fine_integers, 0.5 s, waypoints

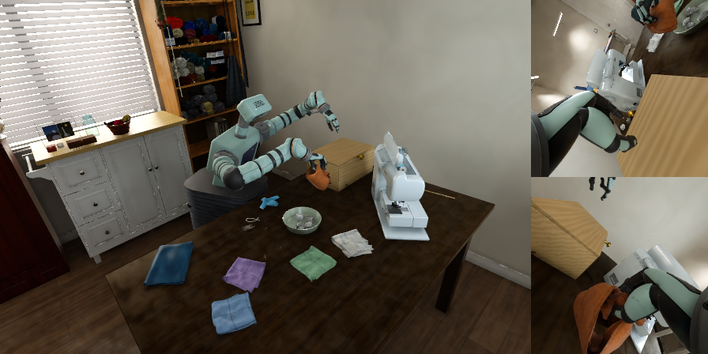R 600 -131 216, 15 15 -98, 69 69 21, 6, tips 10 31 103, 17 49 104, 4 51 105. L 597 236 285, 28 13 -95, -74 67 -13, 22, tips 13 -15 104, 13 -63 105, 5 -37 62. Base. Camera 891 -1321 845, -38 80 -47, 92 39 -8
59982,-13094,21611,11568,28127,2999,618,957,3132,10306,1711,4919,10445,420,5099,10539,59671,23551,28506,-11717,25748,25,2220,1293,-1522,10436,1288,-6344,10526,494,-3659,6230,0,0,0

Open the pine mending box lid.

59972,-13106,21621,11572,28125,2998,0,1379,4399,9832,1710,4222,10226,415,4530,10302,64105,22009,27044,-3888,27228,2079,2232,1282,-1529,10433,1280,-6401,10529,490,-3642,6264,12,15,0
